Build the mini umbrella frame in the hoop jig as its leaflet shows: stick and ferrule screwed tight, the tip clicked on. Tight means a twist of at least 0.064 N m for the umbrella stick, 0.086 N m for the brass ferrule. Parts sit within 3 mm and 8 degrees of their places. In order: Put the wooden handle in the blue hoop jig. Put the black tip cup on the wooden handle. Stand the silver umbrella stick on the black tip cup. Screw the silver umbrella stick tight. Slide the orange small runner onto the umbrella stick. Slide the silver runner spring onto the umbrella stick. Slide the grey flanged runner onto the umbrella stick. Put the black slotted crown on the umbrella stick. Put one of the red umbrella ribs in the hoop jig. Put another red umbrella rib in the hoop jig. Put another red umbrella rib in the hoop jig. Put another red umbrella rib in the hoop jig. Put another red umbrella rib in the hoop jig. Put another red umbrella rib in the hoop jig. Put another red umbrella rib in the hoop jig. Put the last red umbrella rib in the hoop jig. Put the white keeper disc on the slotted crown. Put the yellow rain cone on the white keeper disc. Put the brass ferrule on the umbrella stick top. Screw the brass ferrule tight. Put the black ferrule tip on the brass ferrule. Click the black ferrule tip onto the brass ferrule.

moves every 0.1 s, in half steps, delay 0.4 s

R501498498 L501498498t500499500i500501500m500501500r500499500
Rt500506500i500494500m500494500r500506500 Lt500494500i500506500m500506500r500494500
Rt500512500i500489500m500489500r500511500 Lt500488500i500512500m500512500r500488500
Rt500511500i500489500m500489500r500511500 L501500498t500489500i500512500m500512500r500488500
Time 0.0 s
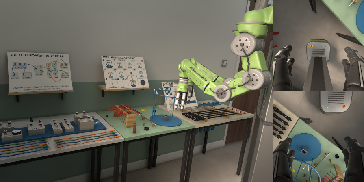C512 R605588645500600500464500407126t518426647i518574647m482574647r482426647e666552606 L578588584500600500536500593126t518574647i518426647m482426647r482574647e622551526

Rt500509499i500489499m500489499r500511499 Lt500491500i500511500m500511500r500489500
Rt500506500i500489500m500489500r500511500 Lt500494500i500511500m500511500r500489500
Rt500505500i500489500m500489500r500511500 Lt500495500i500511500m500511500r500489500
Rt500506500i500488500m500488500r500512500 Lt500495500i500511500m500511500r500489500
Rt500507500i500489500m500489500r500511500 Lt500493500i500511500m500511500r500489500
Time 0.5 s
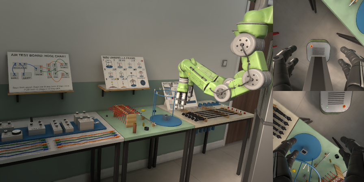C512 R605588645500600500464500407109t518438647i518562647m482562647r482438647e665551606 L578588584500600500536500593108t518562647i518438647m482438647r482562647e622551526

Rt500508500i500489500m500489500r500511500 Lt500492500i500511500m500511500r500489500
Rt500508500i500488500m500488500r500512500 Lt500491500i500512500m500512500r500488500
Rt500508500i500488500m500488500r500512500 Lt500491500i500512500m500512500r500488500
Rt500509500i500488500m500488500r500512500 Lt500491500i500512500m500512500r500488500
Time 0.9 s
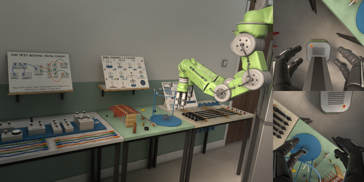C512 R605588645500600500464500407087t518445647i518549647m482549647r482451647e665551606 L578588584500600500536500593088t518555647i518451647m482451647r482549647e622551526

Rt500509500i500495500m500495500r500505500 Lt500492500i500505500m500505500r500495500
Rt500511500i500495500m500495500r500505500 Lt500490500i500505500m500505500r500495500
Rt500512500i500497500m500497500r500503500 Lt500488500i500503500m500503500r500497500
Rt500504499i500491498m500491498r500509498 Lt500495499i500509498m500509498r500491498
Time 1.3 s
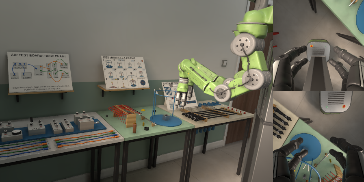C512 R605588645500600500464500407064t518455647i518535647m482535647r482465647e665551606 L578588584500600500536500593063t518544647i518465647m482465647r482535647e622551526

Rt500515496i500474492m500474492r500526492 Lt500484496i500526492m500526492r500474492
Rt500501500i500498500m500498500r500502500 Lt500498500i500502500m500502500r500498500
Rt500512498i500489497m500489497r500511497 Lt500499501i500493502m500493502r500507502
Rt500496502i500514504m500514504r500486504
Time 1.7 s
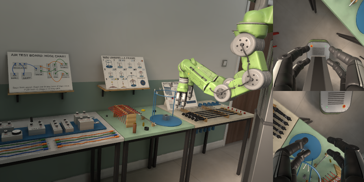C512 R605588645500600500464500407045t518469647i518529647m482529647r482471647e665551606 L578588584500600500536500593044t518531647i518471647m482471647r482529647e622551526

Ri500510502m500510502r500490502
Lt500501500
hold
hold
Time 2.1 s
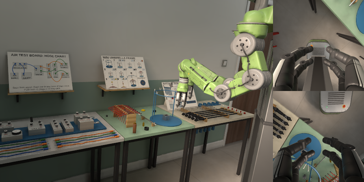C512 R605588645500600500464500407027t518475645i518518645m482518645r482482645e665551606 L578588584500600500536500593031t518526646i518479645m482479645r482521645e622551526

hold
R503498497 L503498497
hold
R503498497 L503498497
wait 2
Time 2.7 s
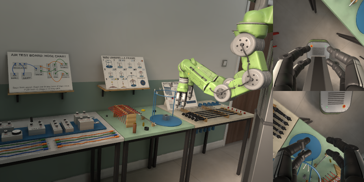C512 R605588645500600500464500407039t518472647i518527646m482527646r482473646e665551606 L578588584500600500536500593040t518528647i518472647m482472647r482528647e622551526

R497488513502504501500 L488492496503496503500
R493474531502506504500e492496507 L470482489505492507500e497488495
R488454552505512507500 L447468480508486509500
R486440571507516508500 L431456475511482512500
R488432581508518509500 L417452472513480516500
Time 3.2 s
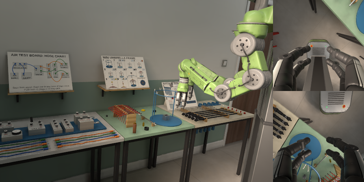C512 R605588645500600500464500407039t518472647i518527646m482527646r482473646e666551606 L578588584500600500536500593040t518528647i518472647m482472647r482528647e622551526

R495432586510520510500 L413448471515478517500
R509434587514522511500 L412448469513476516500
R523438589518522512500 L413448471513478516500e468488505
R533442589520522514500 L416450470512478517500
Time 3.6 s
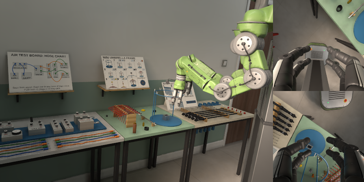C512 R602579656496600503456501410040t518472647i518527646m482527646r482473646e660548610 L568582581494600505527496596040t518528647i518472647m482472647r482528647e620549525

R538444590521522515500 L423452474512480517500
R541444590521524515500 L440462479510484513500
R539444588521524515500 L460474486507490508500
R537446587520524514500 L481488492503494505500
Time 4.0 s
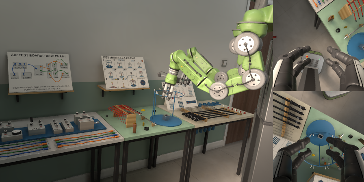C512 R603566675489599512443504418040t518472647i518527646m482527646r482473646e655543618 L548571575482597513512489599040t518528647i518472647m482472647r482528647e614547526

R534450582520522514500 L495496496500498503500
R528458564517516511500
R520470542512510507500
R510484519505506504500
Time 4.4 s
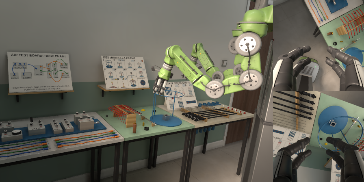C512 R611554695482594529429508430040t518472647i518527646m482527646r482473646e654544627 L535563571472594518502482598040t518528647i518472647m482472647r482528647e608546527

hold
hold
hold
hold
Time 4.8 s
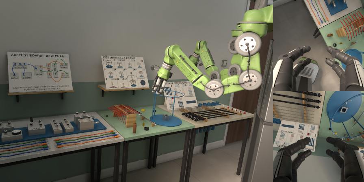C512 R616546709479589541421509440040t518472647i518527646m482527646r482473646e654545635 L534563571471594517501482598040t518528647i518472647m482472647r482528647e608546527

hold
B501501498
B503503493
B505506484
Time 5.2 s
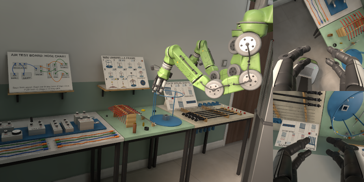C512 R617545710479588542420509441040t518472647i518527646m482527646r482473646e654545636 L534563571471594517501482598040t518528647i518472647m482472647r482528647e608546527

B508510475
B512513467
B515516459
B518519451
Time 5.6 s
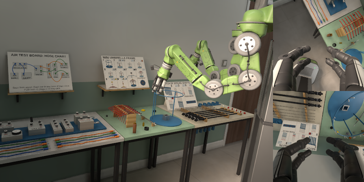C512 R618545711479588542419509442040t518472647i518527646m482527646r482473646e654545635 L534563572471594518503482598040t518528647i518472647m482472647r482528647e607546527

B520522444
B522524438
B525526432
B527528427
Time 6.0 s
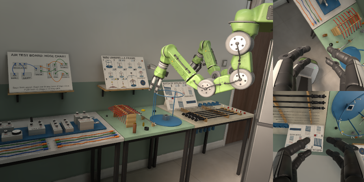C512 R628545711484588544414509450040t518472647i518527646m482527646r482473646e655545633 L529563583473594521513482598040t518528647i518472647m482472647r482528647e599546530

B528529423
B529530420
B531531417
B532532415
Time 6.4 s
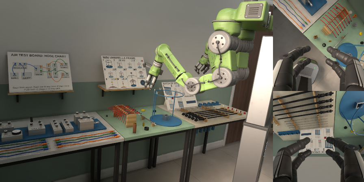C512 R646545711492588546406509468040t518472647i518527646m482527646r482473646e658545629 L525563603477594525531482593040t518528647i518472647m482472647r482528647e584546537

B532532415
B531532416
B531531416
B531530418
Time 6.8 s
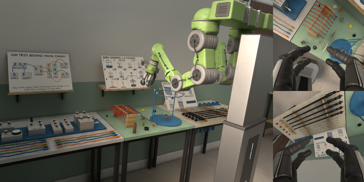C512 R667545705503588547401509491040t518472647i518527646m482527646r482473646e660545623 L525563629484594530552482583040t518528647i518472647m482472647r482528647e567546551

B529529421
B527529425
B526527429
B524525435
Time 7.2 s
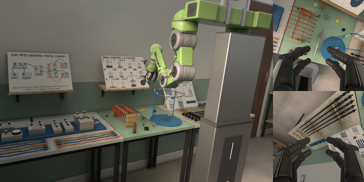C512 R688545694515588544402509515040t518472647i518527646m482527646r482473646e661545616 L531563655492594533571482568040t518528647i518472647m482472647r482528647e552546569

B521522442
B519520448
B516517455
B513515462
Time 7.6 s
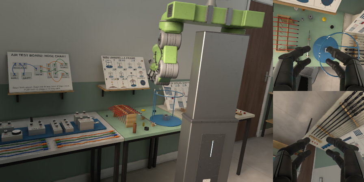C512 R703545681524588540407509536040t518472647i518527646m482527646r482473646e660545610 L541563677499594534584482551040t518528647i518472647m482472647r482528647e544546589

B510512471
B507508479
B504504488
hold
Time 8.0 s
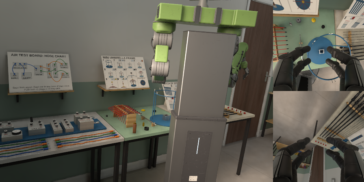C512 R712545670530588536414509549040t518472647i518527646m482527646r482473646e659545606 L551563690504594534591482538040t518528647i518472647m482472647r482528647e541546603

hold
hold
hold
hold
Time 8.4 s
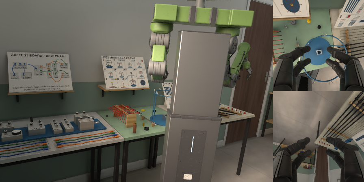C512 R715545665532588534416509554040t518472647i518527646m482527646r482473646e658545604 L555563694506594533593482533040t518528647i518472647m482472647r482528647e540546609

L490508483498492504500t500501500i500499500m500499500r500501500
L481516464494482510500t500503500i500497500m500497500r500503500
L472528440491470519500
L464538419486458524500
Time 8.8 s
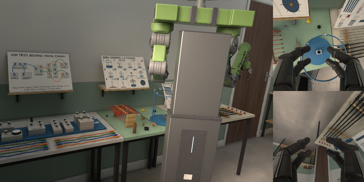C512 R715545665531588534416509554040t518472647i518527646m482527646r482473646e658545605 L556563694506594534593482533040t518528647i518472647m482472647r482528647e540546609

L458546409484452528500
L455548408483450531500
L453554412487452533500
L454558418491454536500
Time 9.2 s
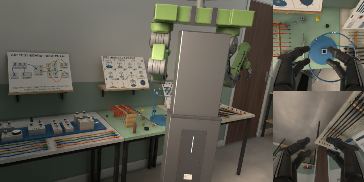C512 R715545666531588534416509554040t518472647i518527646m482527646r482473646e658545605 L551567685492595529587493548045t518531647i518470647m482470647r482530647e540547604

Re500502500 L458568428496458541500e490492459
L461576437502462547500
L464584438510466549500
L468588438518470550500
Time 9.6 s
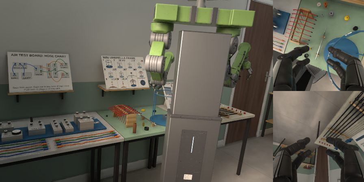C512 R715545665531588534416509554040t518472647i518527646m482527646r482473646e658545605 L541578666464592513564515575046t518531647i518469647m482469647r482531647e539547592

L475588434524474549500
L478588427527476547500
L477584421528480539500
L473580418525486531500
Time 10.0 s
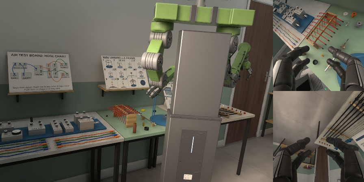C512 R715545665531588534416509554040t518472647i518527646m482527646r482473646e658545605 L533591654437578503538528588046t518531647i518469647m482469647r482531647e537548584

L468574414521496520500e469522467
L465570412518504510500e454518462
L463568413516508507500
L463562417515508505500
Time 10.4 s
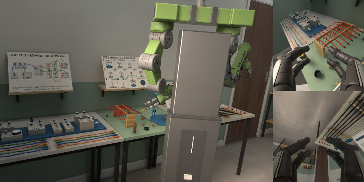C512 R715545665531588534416509554040t518472647i518527646m482527646r482473646e658545605 L528609639414552502513519597046t518531647i518469647m482469647r482531647e535556580

L470548434511506503500
L481532456507502500500
L491516477
hold
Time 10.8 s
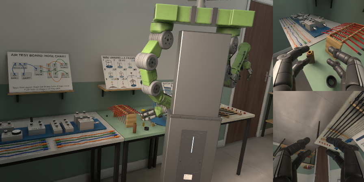C512 R715545665531588534416509554040t518472647i518527646m482527646r482473646e658545605 L520626619409539511514504599046t518531647i518469647m482469647r482531647e526560573

L501500497
L502500499500500500500
hold
hold
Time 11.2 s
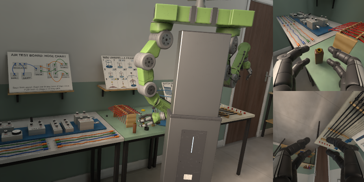C512 R715545665532588534416509554040t518472647i518527646m482527646r482473646e658545605 L516631612409537515516500599046t518531647i518469647m482469647r482531647e520562572

L489502502500498500500
L481506504
L471508506499496498500
L463510508499494498500
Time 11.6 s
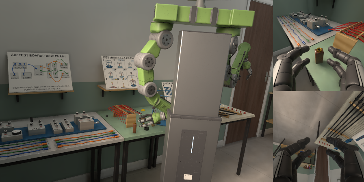C512 R715545665531588534416509554040t518472647i518527646m482527646r482473646e658545605 L517631612408537515516500599046t518531647i518469647m482469647r482531647e520562572

L463512508
L471512506
L479508503
L486504499
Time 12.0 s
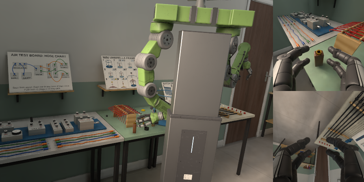C512 R715545665531588534416509554040t518472647i518527646m482527646r482473646e658545605 L512633613408538512513500599046t518531647i518469647m482469647r482531647e519563570

L492502498
hold
hold
Lt500497500i500503500m500503500r500497500
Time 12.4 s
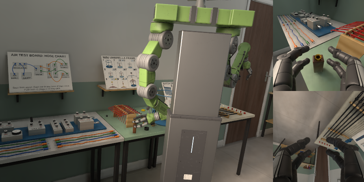C512 R715545665531588534416509554040t518472647i518527646m482527646r482473646e658545605 L507635614408538511512500599046t518531647i518469647m482469647r482531647e519564566

Lt500491500i500509500m500509500r500491500
Lt500488500i500512500m500512500r500488500
Lt500496499i500506499m500506499r500494499
Lt500499500i500502500m500502500r500498500
Lt500499499i500502499m500503499r500497499
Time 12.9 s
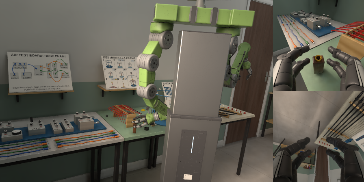C512 R715545665531588534416509554040t518472647i518527646m482527646r482473646e658545605 L506635614408538511512500599043t518530647i518470647m482470647r482530647e519564566

Lt500492498i500510497m500510497r500489497
Lt500487496i500517494m500518494r500482494
Lt500487496i500519493m500522492r500479492
Li500513495m500521492
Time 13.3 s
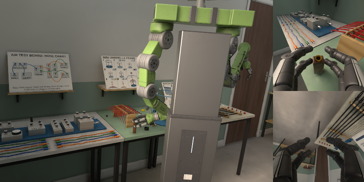C512 R715545665531588534416509554040t518472647i518527646m482527646r482473646e658545605 L506635614408538511513500599028t518522646i518479646m482477647r482523647e519564566

Li500505498
Lt500509504i500486506m500503500r500498500
Lr500497500
Lm500504500
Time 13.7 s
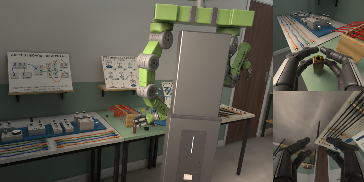C512 R715545665531588534416509554040t518472647i518527646m482527646r482473646e658545605 L506635614408538511512500599000t518509643i518495641m482479646r482520646e519564566

Lr500495500
Lm500506499
Lm500507499r500494499
Lr500493498
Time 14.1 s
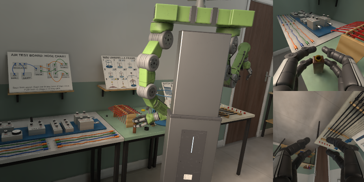C512 R715545665531588534416509554040t518472647i518527646m482527646r482473646e658545605 L506635614408538511512500599015t518516646i518485646m482478647r482521647e519564566

Lm500508498
Lr500492498
Lm500509497r500492498
Lr500491498
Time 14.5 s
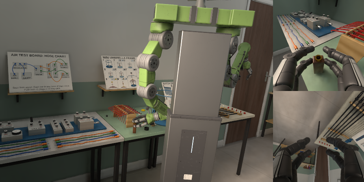C512 R715545665531588534416509554040t518472647i518527646m482527646r482473646e658545605 L506635614408538511513500599019t518518646i518482646m482479648r482521648e519564566

L503496498m500510497r500491497
L512490497r500490497
L528482497501500502500m500510497
L542476501502502503500m500511496r500489497
L549470520503508510500r500489496
L548466542504512519500m500512496r500488496
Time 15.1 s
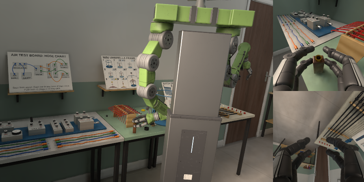C512 R715545665531588534416509554040t518472647i518527646m482527646r482473646e658545605 L506635614408538511512500599019t518518646i518482646m482479648r482521648e519564566

L541464566505518525500m500512496
L534466582506522529500r500488496
L538476589505520527500m500513495r500487496
L546488591503516521500m500514495
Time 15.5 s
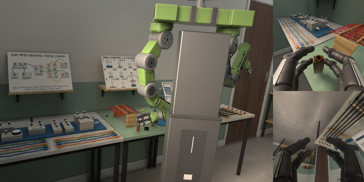C512 R715545665532588534416509554040t518472647i518527646m482527646r482473646e658545605 L514630615407535515515499599020t518518646i518482646m482479647r482521648e521563571

L553498594501512518500r500486495
L555502593501512518500m500514495
L558504591497514515500m500515495r500485495
L558504591492516510500
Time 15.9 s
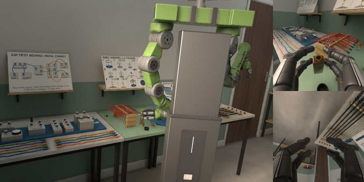C512 R715545665532588534416509554040t518472647i518527646m482527646r482473646e658545605 L523623632405516528528500596020t518518646i518482646m482479647r482521647e534564580

L557506589480522502500m500516494
L556508588470528497500r500484494
L558506584464532491500
L563502579468534484500m500517494
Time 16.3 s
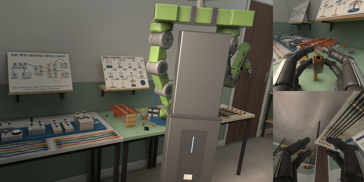C512 R715545665532588534416509554040t518472647i518527646m482527646r482473646e658545605 L534623652407503536536505593020t518518646i518482646m482479647r482520647e552565595

L572494567479538475500r500483494
L581486555491542468500m500518493
L584480544502542464500
L582478538507540464500m500519493r500482494
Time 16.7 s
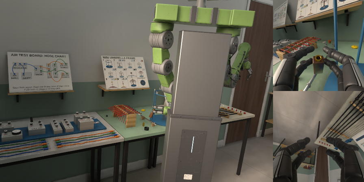C512 R715545665531588534416509554040t518472647i518527646m482527646r482473646e658545605 L547624671414510550551521583020t518518646i518482646m482479647r482520647e560562603

L565482527507532468500
L543486519505524476500r500482493
L521494508m500520493r500481493
hold
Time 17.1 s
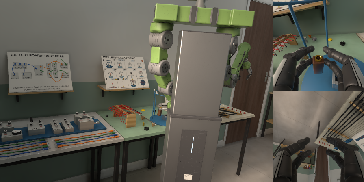C512 R715545665531588534416509554040t518472647i518527646m482527646r482473646e658545605 L564622684435530570575516564020t518518646i518482646m482480647r482520647e555563597

hold
Lm500521492r500480492
L498498497502500499500
L498500497505500501500
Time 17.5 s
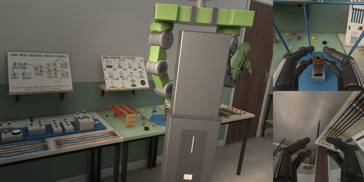C512 R715545665531588534416509554040t518472647i518527646m482527646r482473646e658545605 L575619689453537580586501551020t518518646i518482646m482480647r482520647e551564594

L500504496509500504500m500522492r500479492
L501510495511500507500
L501512495513500506500m500523491
L501512495509500504500
L500512496r500478492
